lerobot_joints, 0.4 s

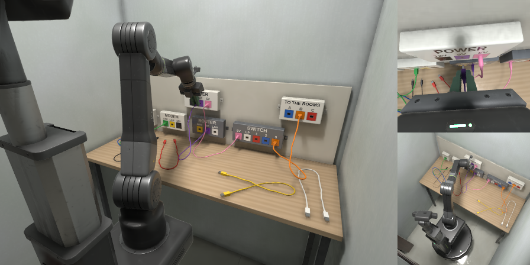R joints -20 22 79 -12 52 24, 626 99 245, 48 0 -88, 2 -100 0, 11. Torso joints 371. Base. Camera -345 -433 555, 81 43 -39, 46 -89 -2
{"j1.pos": -19.9, "j2.pos": 22.5, "j3.pos": 78.8, "j4.pos": -11.7, "j5.pos": 51.9, "j6.pos": 23.8, "grip.pos": 10, "t1.pos": 370.9, "forward.pos": 0.0, "left.pos": 0.0, "turn_left.pos": 0.0}

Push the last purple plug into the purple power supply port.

{"j1.pos": -19.9, "j2.pos": 22.5, "j3.pos": 78.8, "j4.pos": -11.7, "j5.pos": 51.9, "j6.pos": 23.8, "grip.pos": 0, "t1.pos": 371.0, "forward.pos": 0.1, "left.pos": 0.0, "turn_left.pos": 0.0}
